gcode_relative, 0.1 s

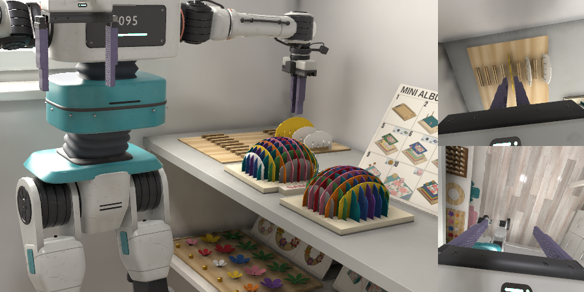R 329 -200 325, 0 0 -100, 0 -100 0, 128. L -120 751 109, 1 0 -100, 100 -9 1, 18. Base. Camera 1662 -773 573, -80 55 -25, 56 83 4

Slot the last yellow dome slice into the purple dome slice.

G4 P0
